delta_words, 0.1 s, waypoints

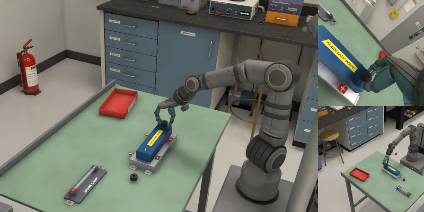R 61 755 1182, 0 100 1, -91 0 41, 31, tips 13 18 105, 18 61 106, 3 61 105. Base. Camera 842, 3 50 86, 100 -5 0

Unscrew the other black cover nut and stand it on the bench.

R down 3 cw 32 open 1t500500500i500500500m500500500 B500500500
